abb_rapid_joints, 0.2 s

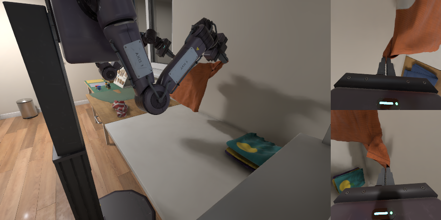R joints 12 11 0 121 -31 -75 -53, 600 -211 1246, 82 0 -58, 58 0 82, 2. L joints 16 17 -2 119 -47 -74 -31, 599 210 1247, 82 1 -58, -58 0 -82, 3. Torso joints 939. Base. Camera -58 -679 1305, 51 77 -39, 83 -56 -1
T_ROB_R: MoveAbsJ [12.3,10.6,-0.4,120.5,-30.8,-75.4,-52.6], vmax, fine, tool0;
T_ROB_R: g_MoveTo 2.4;
T_ROB_L: MoveAbsJ [16.0,17.5,-1.8,119.4,-47.4,-73.7,-31.2], vmax, fine, tool0;
T_ROB_L: g_MoveTo 3.1;
Set_torso [938.9];
Set_base [0.0,0.0,0.0];

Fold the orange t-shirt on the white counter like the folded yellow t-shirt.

T_ROB_R: MoveAbsJ [13.5,15.9,-4.5,115.5,-26.4,-70.2,-50.9], vmax, fine, tool0;
T_ROB_R: g_MoveTo 0.0;
T_ROB_L: MoveAbsJ [17.8,25.4,-9.3,114.5,-38.1,-67.6,-30.6], vmax, fine, tool0;
T_ROB_L: g_MoveTo 0.0;
Set_base [-0.2,0.1,0.0];
